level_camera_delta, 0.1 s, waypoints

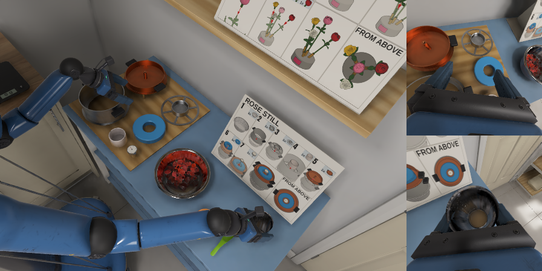R 258 948 270, 74 65 14, 36 -21 -91, 73. L -249 862 762, 65 72 23, 34 0 -94, 94. Base. Camera 1050, 5 83 55, 100 -6 0

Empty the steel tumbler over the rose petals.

R527509481523505500491 L500500499500501500500 B500500500
